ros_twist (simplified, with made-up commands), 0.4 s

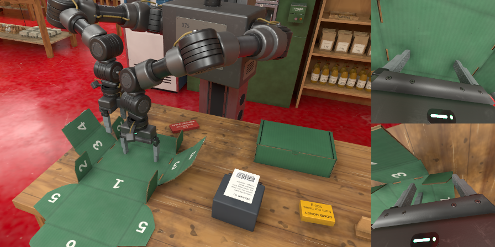R 445 -161 76, 0 0 -100, -97 -23 0, 91. L 481 -17 15, 1 0 -100, 23 -97 0, 110. Base. Camera 1038 536 665, -69 -45 -56, -55 83 1

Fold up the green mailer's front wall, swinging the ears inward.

right_twist: {linear: {x: 0.111, y: 0.033, z: 0.030}, angular: {x: 0.00, y: 0.00, z: 0.00}}
right_gripper: {position: 0.090}
left_twist: {linear: {x: 0.000, y: 0.000, z: 0.000}, angular: {x: 0.00, y: 0.00, z: 0.00}}
left_gripper: {position: 0.110}
cmd_vel: {linear: {x: 0.000, y: 0.000}, angular: {z: 0.000}}
